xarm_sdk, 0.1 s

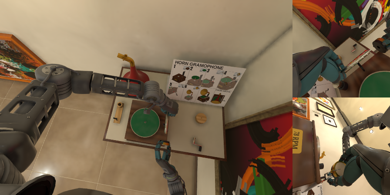R 280 -51 177, 97 25 1, -20 74 64, 44, tips 14 17 124, 23 76 125, 6 76 125, -11 43 56. L 435 -4 213, 1 2 -100, -15 99 2, 10, tips 16 -35 124, 21 -61 125, 4 -60 125, -12 -57 121. Base. Head 24 69. Camera 211 23 940, 33 15 -93, 41 -91 0
right.set_servo_cartesian([280.2, -51.1, 177.0, 89.5, 49.9, 104.3])
right.set_gripper_position(390)
right.move_thumb(14.3, 16.6, 124.3)
right.move_index(23.3, 75.8, 125.0)
right.move_middle(5.5, 75.5, 124.9)
right.move_ring(-10.7, 43.2, 56.1)
left.set_servo_cartesian([435.2, -3.6, 213.1, 178.8, 0.9, -171.6])
left.set_gripper_position(89)
left.move_thumb(15.7, -35.2, 124.1)
left.move_index(21.3, -61.1, 125.0)
left.move_middle(4.3, -59.5, 125.2)
left.move_ring(-12.3, -57.1, 121.3)
base.move(0.0, 0.0, 0.0)
head.move(24.1, 68.7)

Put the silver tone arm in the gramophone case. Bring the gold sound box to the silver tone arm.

right.set_servo_cartesian([282.0, -50.3, 177.0, 89.5, 49.9, 104.3])
right.set_gripper_position(258)
right.move_thumb(16.8, 45.9, 116.8)
right.move_index(21.8, 60.6, 122.1)
right.move_middle(5.5, 61.5, 120.9)
right.move_ring(-10.7, 43.3, 56.1)
left.set_servo_cartesian([435.5, -4.4, 214.1, 178.5, 0.8, -171.8])
left.set_gripper_position(0)
left.move_thumb(15.4, -61.2, 113.1)
left.move_index(20.0, -46.7, 118.9)
left.move_middle(4.4, -51.9, 121.3)
left.move_ring(-11.6, -53.2, 119.7)
base.move(0.0, 0.1, 0.0)
